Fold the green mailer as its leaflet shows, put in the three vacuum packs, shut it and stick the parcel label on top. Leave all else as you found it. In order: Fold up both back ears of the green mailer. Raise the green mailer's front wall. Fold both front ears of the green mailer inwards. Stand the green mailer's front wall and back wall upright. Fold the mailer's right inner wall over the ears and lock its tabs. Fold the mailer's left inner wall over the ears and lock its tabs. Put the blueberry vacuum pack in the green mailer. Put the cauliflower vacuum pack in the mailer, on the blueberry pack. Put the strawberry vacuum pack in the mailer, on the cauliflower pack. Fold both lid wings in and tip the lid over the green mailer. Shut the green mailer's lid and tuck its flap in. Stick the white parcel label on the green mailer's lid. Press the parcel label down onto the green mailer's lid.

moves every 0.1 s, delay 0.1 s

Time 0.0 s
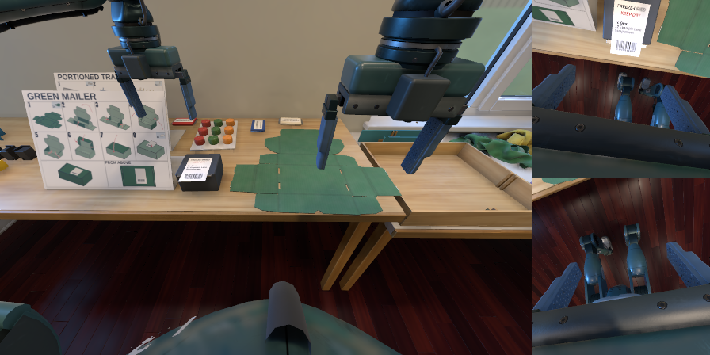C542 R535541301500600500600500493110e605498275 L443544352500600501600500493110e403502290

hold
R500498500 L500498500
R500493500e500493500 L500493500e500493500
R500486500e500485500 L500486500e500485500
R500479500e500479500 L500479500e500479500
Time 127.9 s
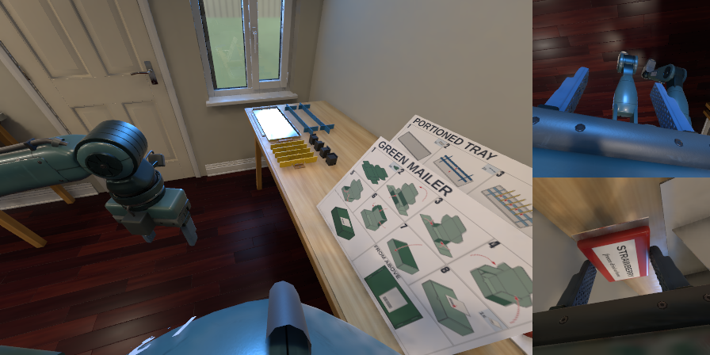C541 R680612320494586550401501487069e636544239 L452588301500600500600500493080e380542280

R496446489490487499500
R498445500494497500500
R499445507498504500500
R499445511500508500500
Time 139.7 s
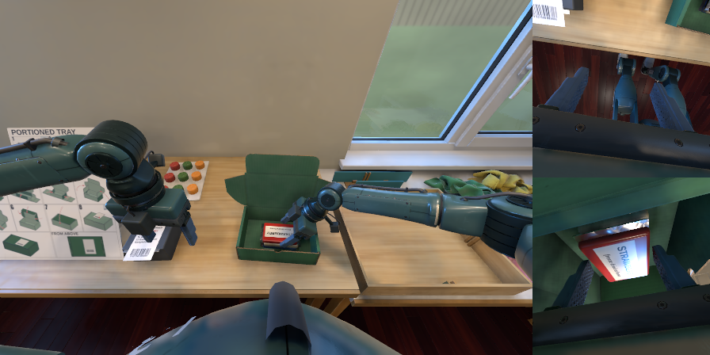C542 R513634334447584504493500400080e600562291 L452588301500600500600500493080e380542280

hold
hold
R500499500
R500493500
R500486500
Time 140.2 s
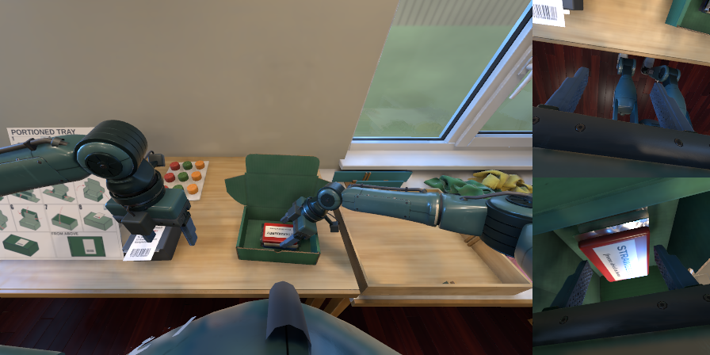C542 R513633334447585504493500400080e600561291 L452588301500600500600500493080e380542280

R500478500
R500473500
R500471501
R500472498500497499460
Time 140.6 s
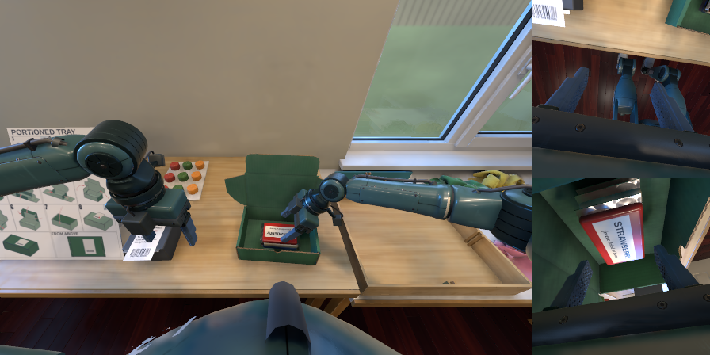C542 R513624334447585504493500400080e602558291 L452588301500600500600500493080e380542280

R501476484500481496460
R504479471500463492460e493485508
R511478471502454491468e490482510
R519474479503451491500
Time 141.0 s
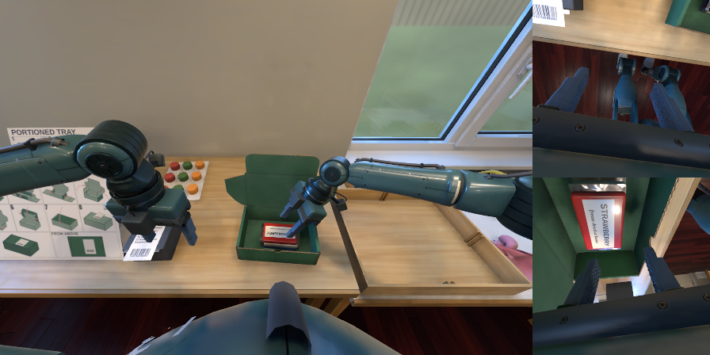C542 R515614326455589488527501404052e602552292 L452588301500600500600500493080e380542280

R526471490505451491500
R529471499506451492500 L501499504500503500460
R530472506507451493500 L505496523501517500460
R530473510508451495500e492478505 L511492544503533499460
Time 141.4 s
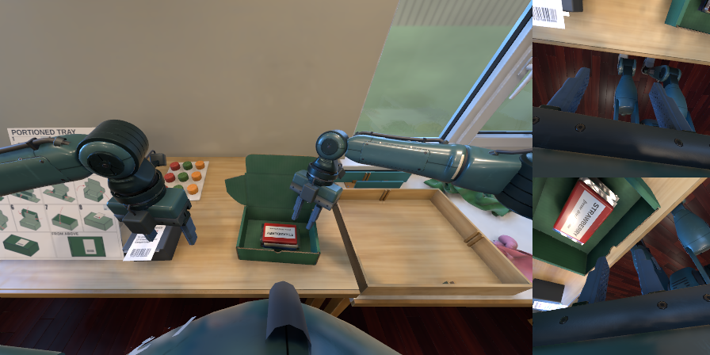C541 R526603323481594473582501443034e599544296 L452588302500600500599500489073e380542281

R530473515510451497500e498477501 L514492555503542499465
R529474517510451498500 L515494557503544499500
R528476519510451500500 L515496557503544498500
R527478522510452502500 L515497557503544497500
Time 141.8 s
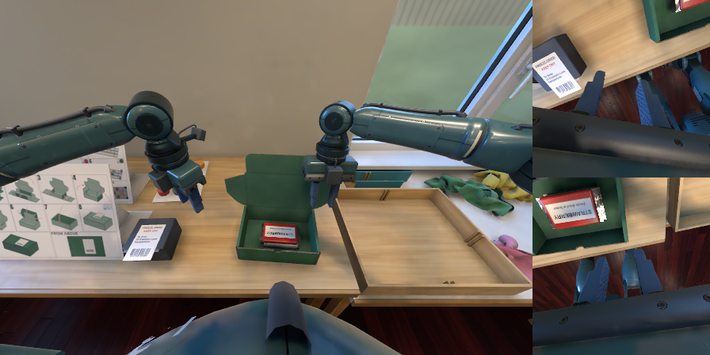C542 R537591329502598481599500510034e598535296 L457585325503600502576500436037e388542290

R526480525509452504500 L515499557503544497500
R524482526509451505500e513492490 L517501556503544497500e531499523
R522488529508451507500 L520508551502543497500e533500523
R520494531506451508500 L521514543502541497500
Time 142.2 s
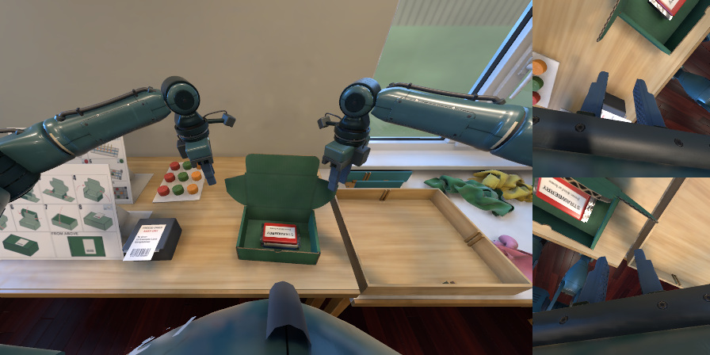C542 R548583339503600497570500572034e603533293 L463585348508600501524499403034e399543300

R513509530504452509500 L515512526502526498500
R505518525504455509500 L506505510502510499500
R501516514503470506500
hold
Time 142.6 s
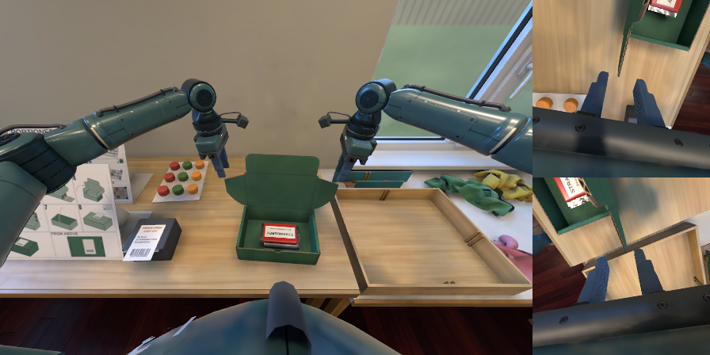C542 R552587351490600501512500599034e605536292 L468589357511599499493500400034e408544306

L500500500500500500500
hold
hold
R496514501 L505514500
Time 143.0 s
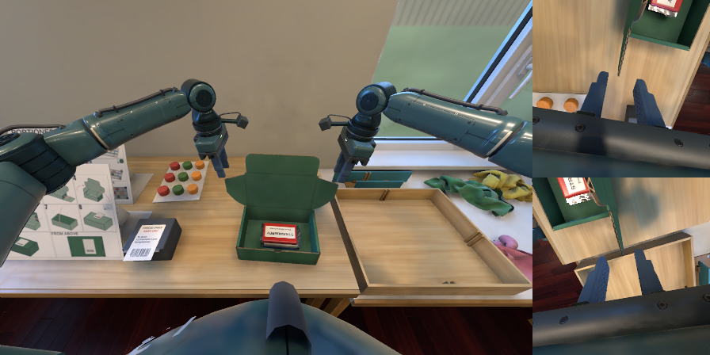C542 R552588351489599501507500600034e605538292 L468589357511599499493500400034e408544306

R493527503 L509527500
R495533502e495512504 L507533500
R498528501500500500466e498508501 L502527501500499500466
R500518499 L500518500
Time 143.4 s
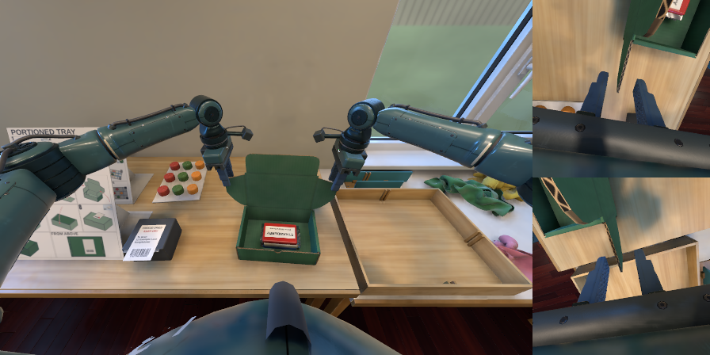C542 R550598352490599501507500600034e603542293 L470599357510599499493500400034e410548306

R500509500 L500509500
R500503501
R500501500
L500500500
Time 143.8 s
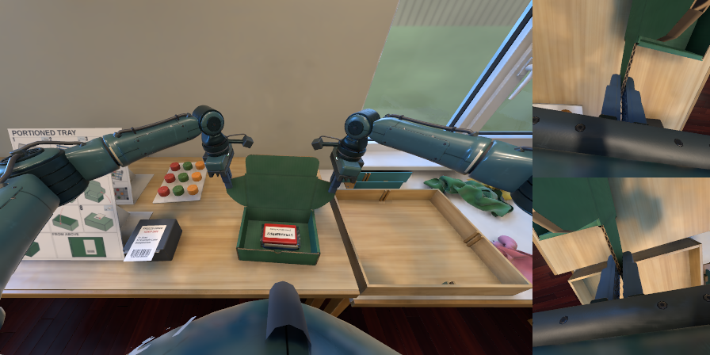C542 R550602352489599501507500600003e603544293 L470603357510599499493500400003e410551306

R500501499500502500500 L500500499500498500500
R499501494500513500500 L500500493500487500500
R497500488500527500500 L501500487500473500500
R494500483500539500500 L504500483499462500500
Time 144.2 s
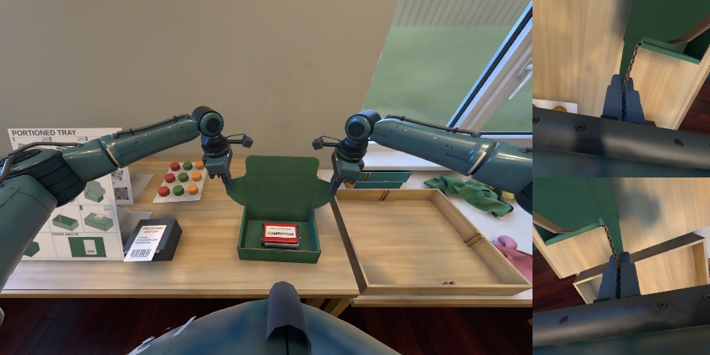C542 R550602350490599503519500598002e604544292 L470603355510599501506501400002e409551305

R490500482499546500500e506496496 L507500481499455500500
R485500483499550500500 L511500480498450500500e499500500
R482500484499552500500 L515500481498448500500
R479500488499553500500 L519500484498447500500
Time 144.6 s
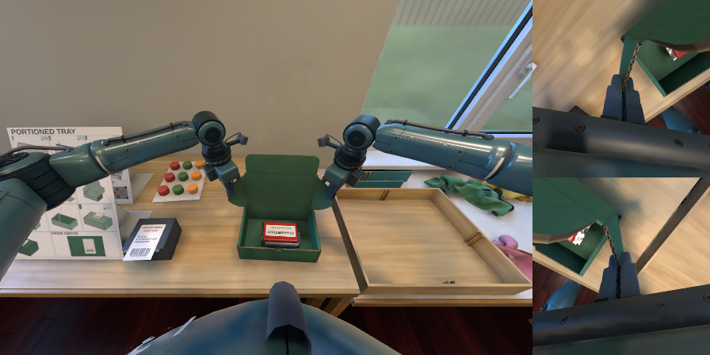C542 R546601343493599508576500565002e607542290 L474602348508599508566501425002e406552304

R477500491500552499500 L521501487499448500500
R478500495500547499500 L520501492499453499500
R480501498500540500500 L518501495499460499500
R486502497503527501500 L513502495502472498500e511500505
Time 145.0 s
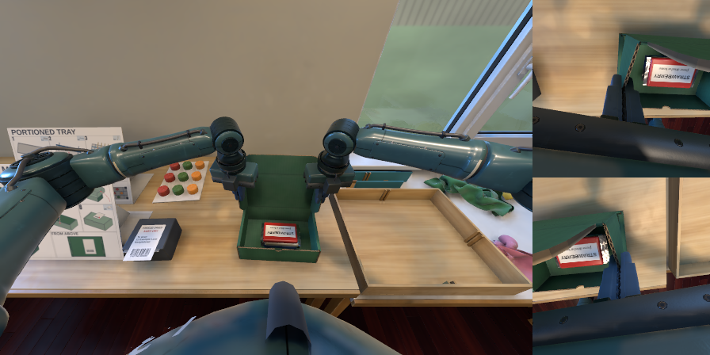C542 R538601340500599511600500500002e602542294 L481603343501599512599501486002e411553306

R491505494508515500500e499499501 L508505492507484498500e500501500
R495509489515506499500 L503509488514493497500
R497513485521502498500 L500513484520498497500
R498517482525500497500 L499518482524500497500
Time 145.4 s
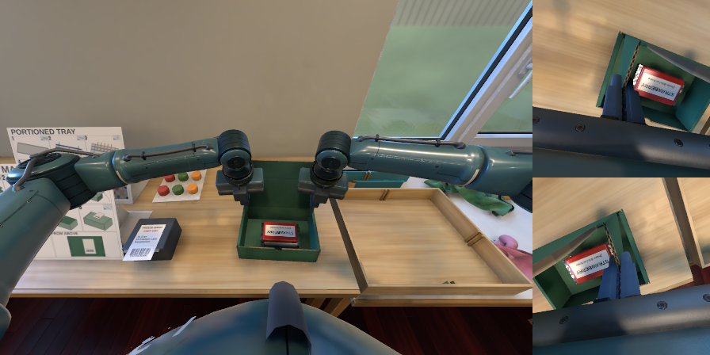C542 R535604337503597526598503479002e601542294 L484605340499596527600499508002e413554307

R499521482527499496500 L499521482526501497500
R499523484528499496500 L499523483527501497500
R499524486528500496500 L500524485526501497500
R500524489526500497500e488531502 L501523488525500497500e502527490
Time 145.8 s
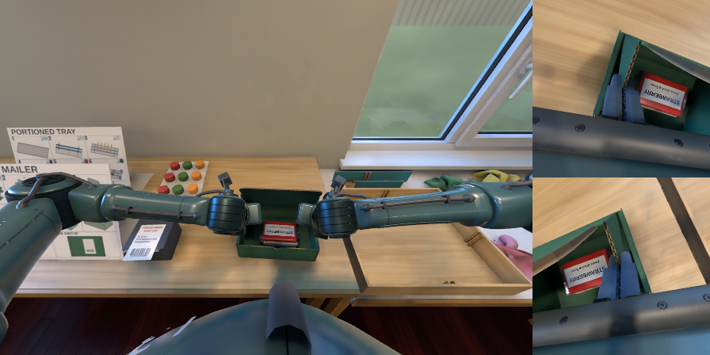C541 R534612330505579562598508481002e604549292 L483613333501578563600494506002e408562302

R500522492524500496500e486529502 L501522491523501497500e504525491
R502518495518497494500e488521502 L500517494517504500500e502516493
R504513498512495492500 L498512496512507504500
R506507501505493490500 L497506499506509508500
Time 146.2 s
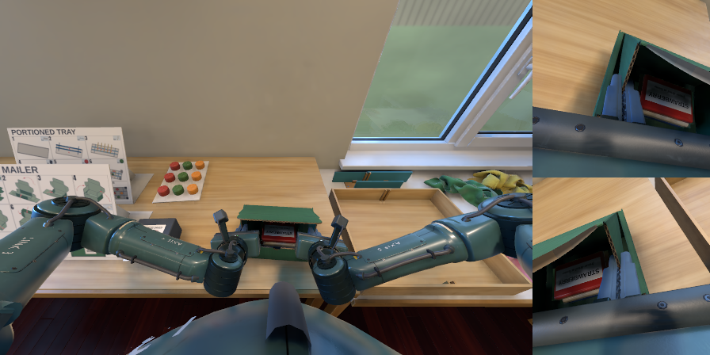C542 R534620326506556583599509487002e600561291 L483621330504555583600492501002e410572299

R507503501501493489500 L496502500502509509500
R505501502499496492500 L498500500500507507500
hold
R501501502500500498500
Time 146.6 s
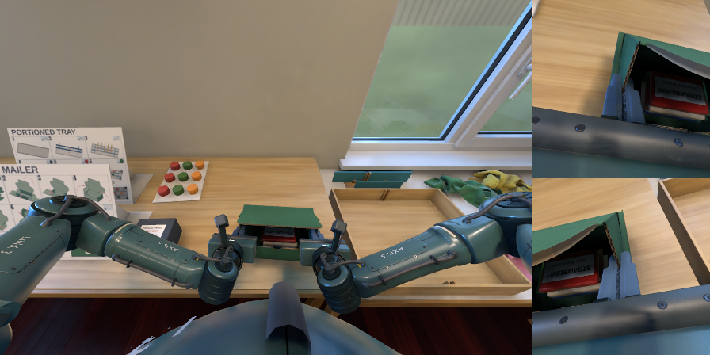C542 R536621326505553585600499495002e600560291 L481622330505552585600503492002e408571299

hold
hold
L502500500499502500522
hold
hold
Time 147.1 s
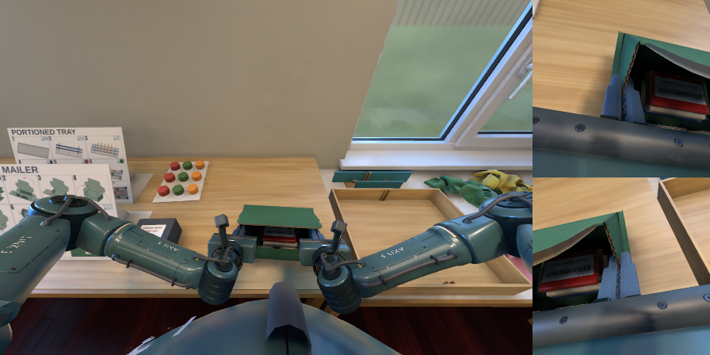C542 R536621326505553585600499495002e600560291 L482622330506553585600503491007e408571299

hold
L499501500500500500500
hold
hold
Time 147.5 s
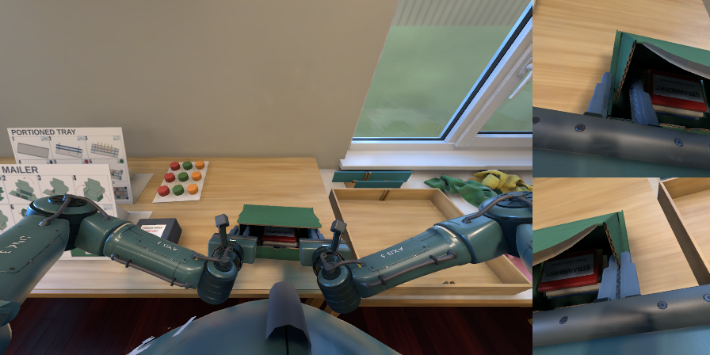C542 R536621326505553585600498495002e600560292 L482622330507553585600503491024e408571299

L499500501
L499499499
L498494491500499500500
L496489483e500500500
L496487479
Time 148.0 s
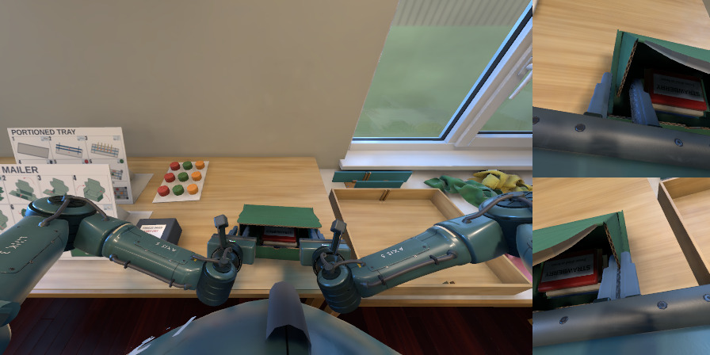C542 R536621326505553585600498495002e600560291 L481621328506553585600503491024e408571298

L496489481500499500500
L491494487500497497500
L484498495500495494500
L476502501499492491500e476495486
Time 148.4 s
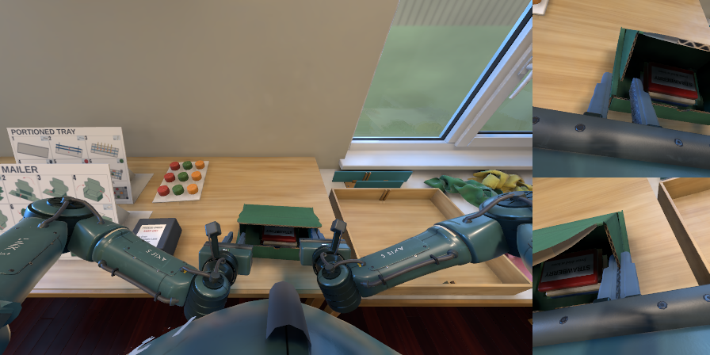C542 R536621327505553585600498495002e600560292 L479617321505553585600501493024e407572297

L471504506497493490476e468487482
L470506512487502495500e455467477
L471505516476514502500e450447473
L479494519473524510500e463438480
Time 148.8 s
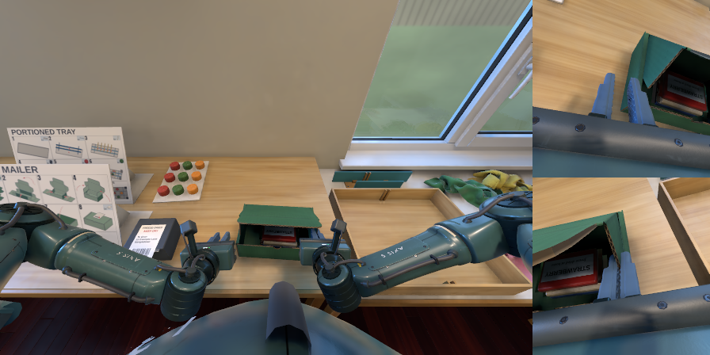C542 R536621327505553585600498495002e600560292 L468618323506559581600490499013e393565290

L493477521479533521500
L505465524485539530500
L511463525487542534500
L516468525488541532500
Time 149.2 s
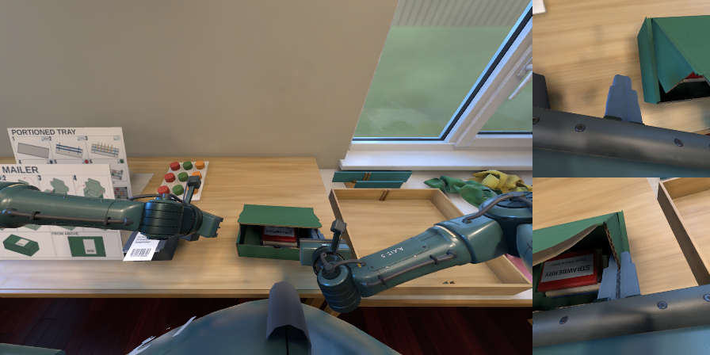C541 R536621327505553585600498495002e601560292 L463611332514584553591511459000e386542288

L523479525488537524500
L532493525488531516500
L541506527488526510500
L546515527488524507500
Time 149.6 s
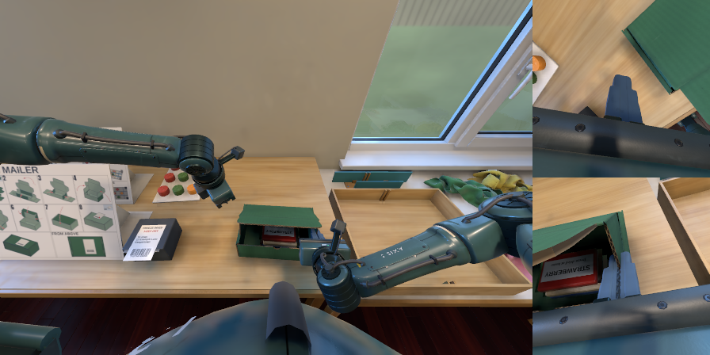C541 R536621327505553585600498495002e600560292 L472601343504595532550526417000e402529301

L547518527488523505500e559511526
L546519526488522505500e562515521
L543519526489522505500
L539524522490520504500
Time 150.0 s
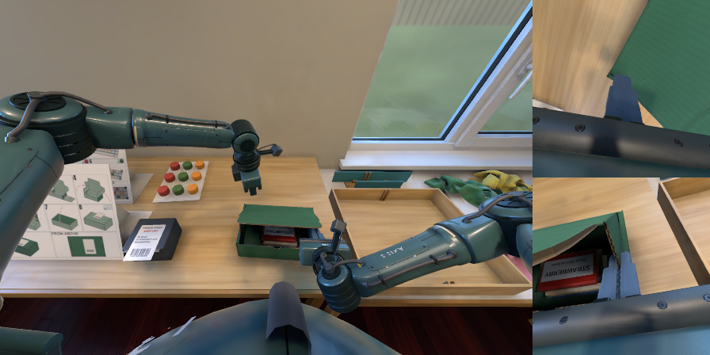C542 R536621327505553585600498495002e600560292 L491607354503599513518512402000e426533313

L530532517492515503500
L520542510495510502500
L509551504
L502552499
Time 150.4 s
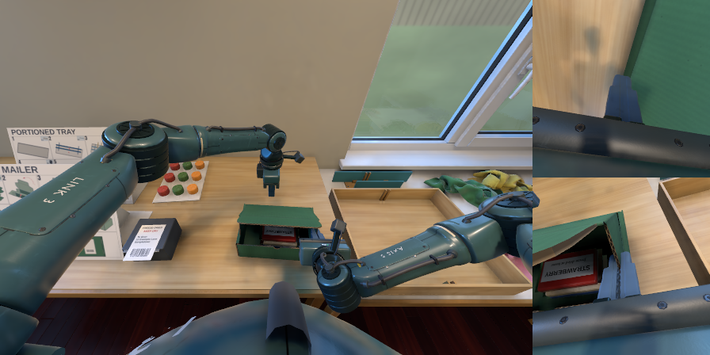C542 R536621327505553585600498495002e600560292 L505620361500600500495500400000e449545315

L498543495e506522496
L499530493e501513497
L499520494e499508498
L499515494
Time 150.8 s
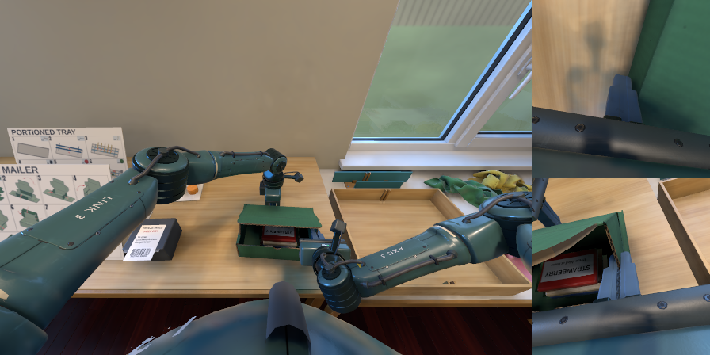C542 R536621327505553585600498495002e600560291 L505637360500600500494500400000e453555313

hold
L499506496
hold
hold
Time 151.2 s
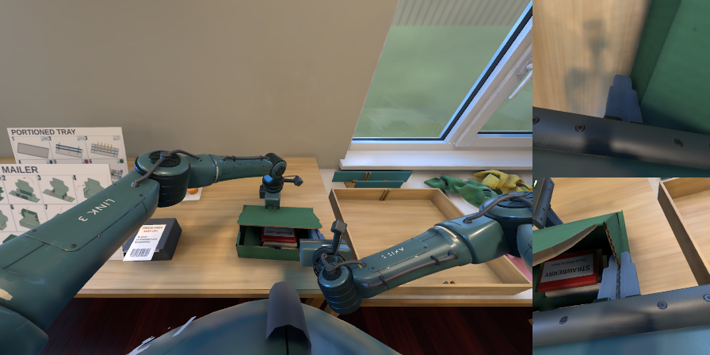C541 R536621326504553585600498496002e601560292 L505639360500600500494500400000e454557313

R500500500500500500500
hold
hold
hold
R500500501500500500522
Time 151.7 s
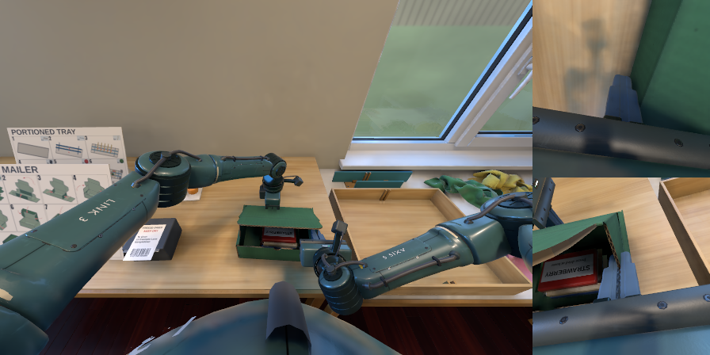C542 R536621326504553585600498496002e601560291 L505639360500600500494500400000e454557313

hold
hold
hold
hold
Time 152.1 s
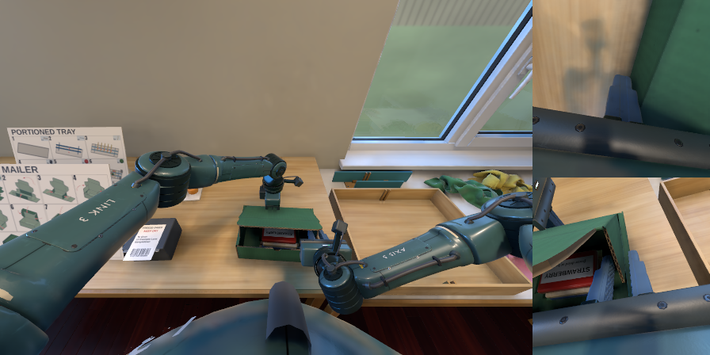C542 R536621326504553585600499496024e601560291 L505640359500600499494499400000e454557313

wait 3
R499499498500501499500
R498494491
R496489483499501499500
R497488479
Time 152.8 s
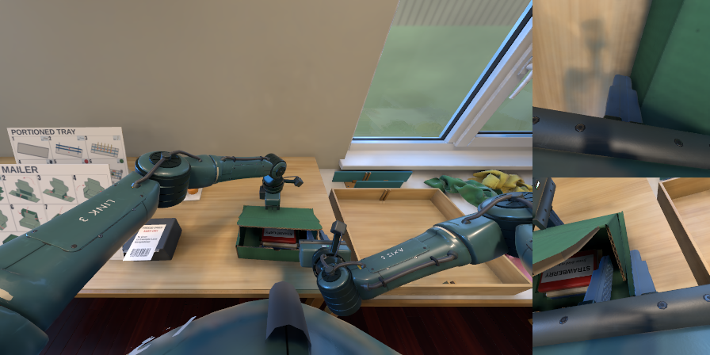C542 R536620325505553585600498495024e600561292 L505640359500600499494499400000e454557313

R499490481500501500500e498502501
R507494487501502503500e505500496
R516498493501505507500e517497490
R526502498501508510500e526498481
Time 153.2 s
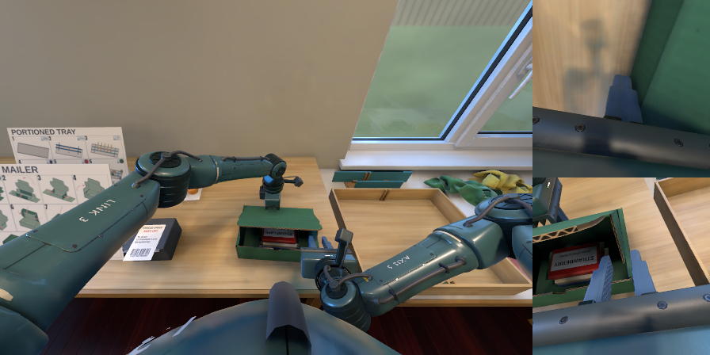C542 R536616317506553585600499494024e600561291 L505640359500600499494499400000e454557313

R532505501498507511516e535490474
R535507504485497507500e547468462
R534505505473486503500e554453448
R523498500469486503500
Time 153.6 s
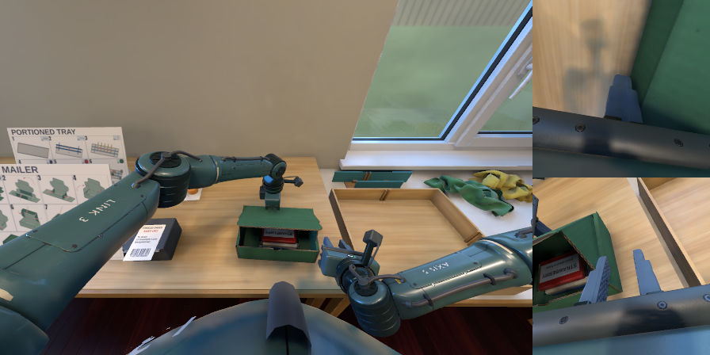C542 R548618317504560580599510488036e615555281 L505640359500600499494499400000e454557313

R510491492469493504500
R501487486469497503500
R498486484469498502500e499477501
R496484481468499501500e497492505
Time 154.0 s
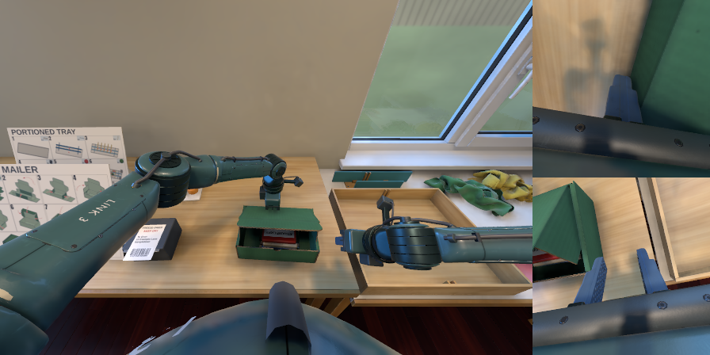C542 R554615315492588546599511497040e626538269 L505640359500600499494499400000e454557313

R494483479466499501500e494503510
R489481477465498501500e491510516
R480479478465498501500e481507528
R470479479466498500500e470502539 Le499499500
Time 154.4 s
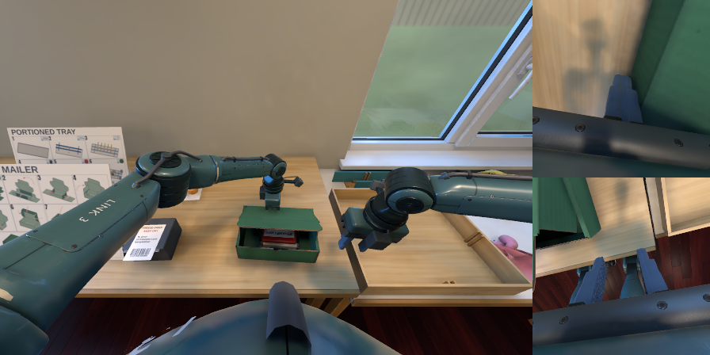C541 R552607307490599502599511494040e623538272 L505640359500600499494499400000e454557313

R458483485470499499500e458501546
R451487490473499498500e450504547
R448488493475499497500e446507544
R447490495478499497500e444508537
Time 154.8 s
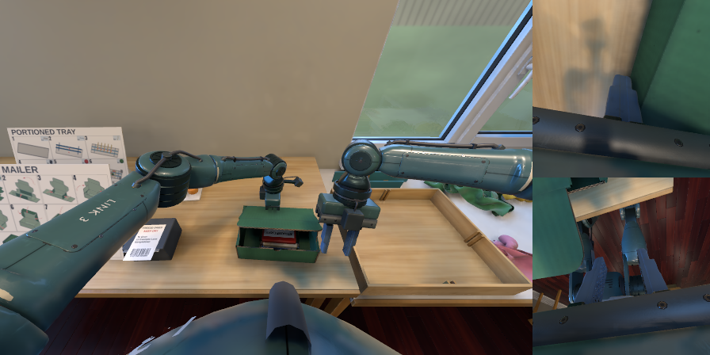C542 R537600300492591460600506492040e608539289 L505640359500600499494499400000e454557313

R447494498482499498500
R447498501487499499500
R447504505
R453509507
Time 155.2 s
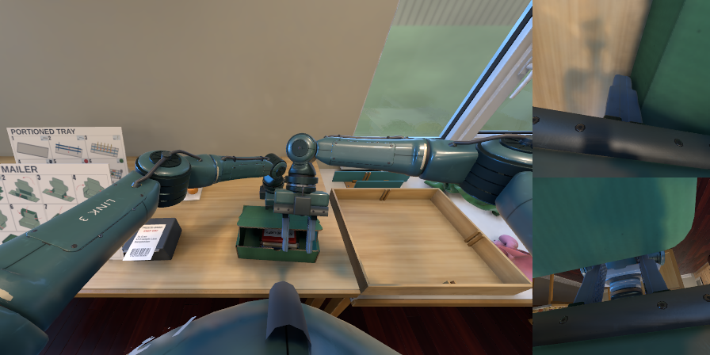C542 R515597299496577437600500493040e584543302 L505640359500600499494499400000e454556313

R473514508502501500500
R492518506503501500500
R501520504506501500500e500503500
R502523505508501499500e504499499
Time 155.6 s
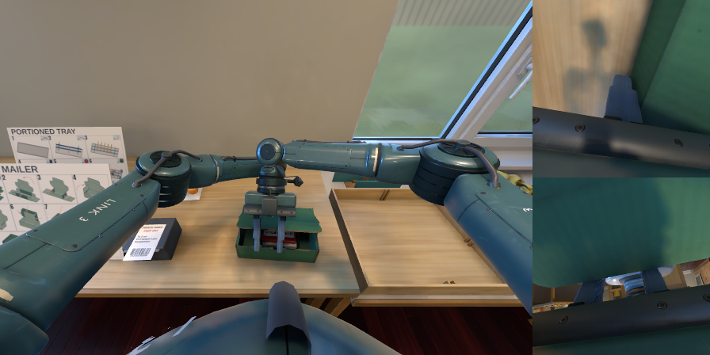C541 R502601301496577436600500494040e571547306 L505640360500600500494500400000e454557313

R503526506511501499500
R503529508513501499500
R504529511514501499500
R504527513514501499500
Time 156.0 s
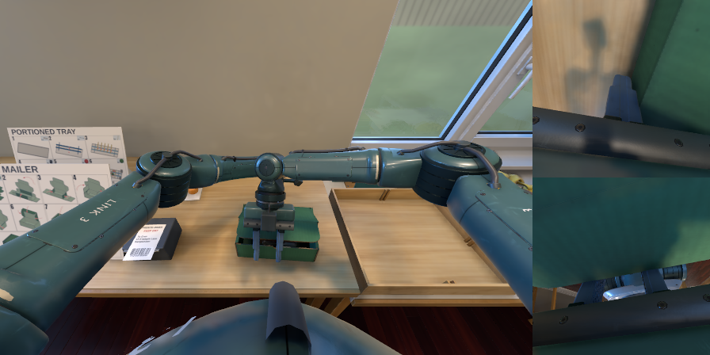C541 R501610300497585447600500494040e573547305 L505640360500600500494500400000e454557313

R504523513514501499500
R504519514512501499500
R504517515509500499500
R504516518507500499500
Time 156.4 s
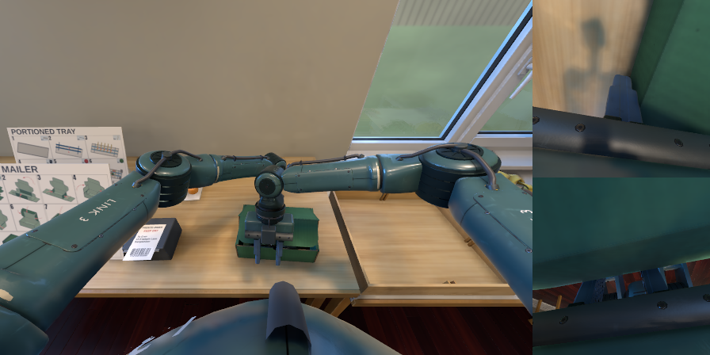C541 R502620303497593464600500493040e573547305 L505639360500600499494499400000e454557313

R504516522505501499500
R505515523502501499500
R504509517
R505507512
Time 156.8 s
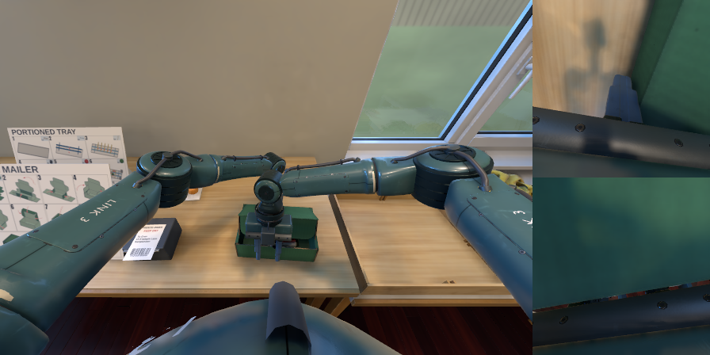C541 R502624309498596473600500494040e571548306 L505639361500600500494500400000e454557313

hold
R505505508
R505507508496501500500
R504514507500500500500e497506500
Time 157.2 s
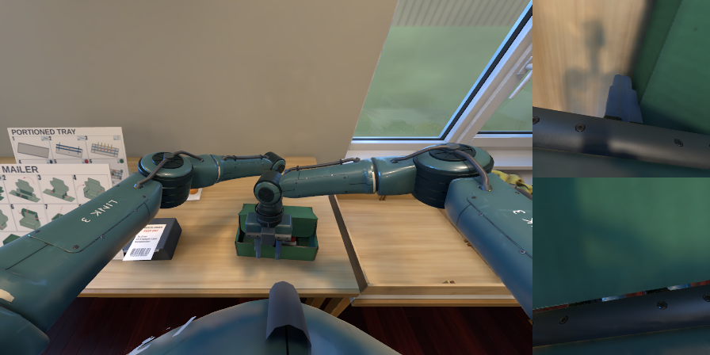C541 R502625310498597476600500494040e571548306 L505639361500600499494499400000e455557313

R503522507504500499500e496506500
R503528507506500499500e495508500
R503530508507500498500
R504529509507500498500
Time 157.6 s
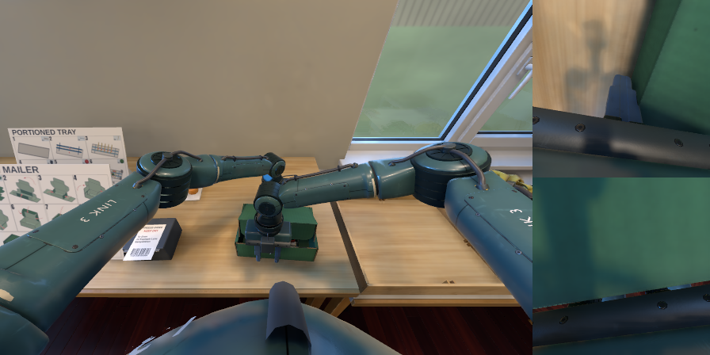C541 R501631310498599488600501494040e570547306 L505639361500600500495500400000e454557313

R504525506503500499500
R503518496491500500500
R503511487481500500500
R503506484476500501500
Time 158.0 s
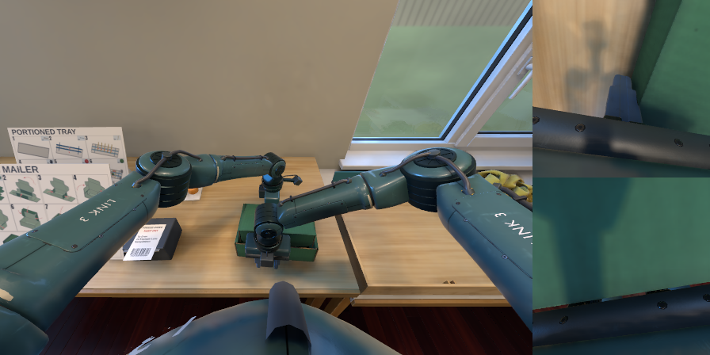C541 R501639309499600497600501494040e569551306 L505639361500600501494501400000e454557313

R502503484475500501500
R502500485475501501500
R502498485476501502500
R502497486476500502500e498516496
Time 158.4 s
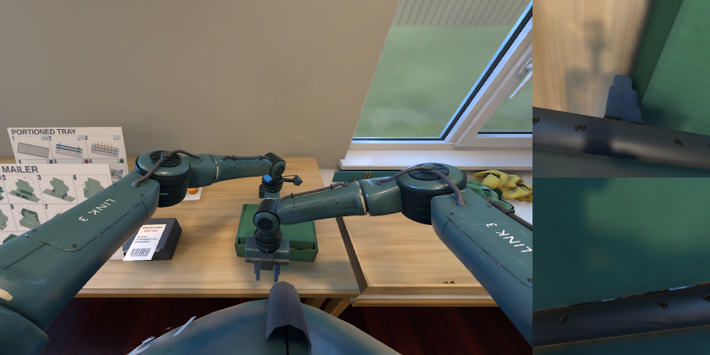C541 R501640300498595470600500493040e569557304 L505639360500600501494501400000e454556313

R502496488477500502500
R502496490478501502500
R502498492480501502500
R502502495483500501500
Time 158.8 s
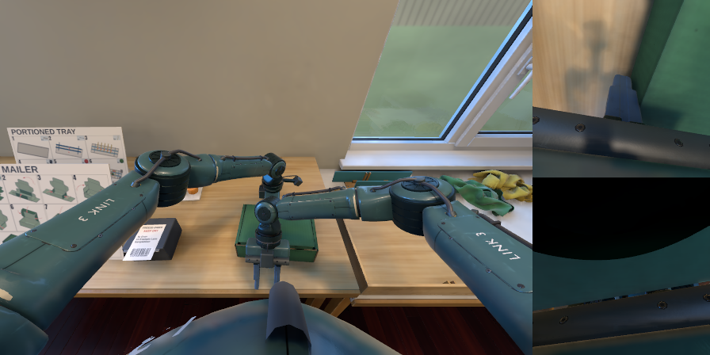C541 R501639294497583444600500494040e568563303 L505639360500600500494500400000e454556313

R503506497486500501500
hold
hold
hold
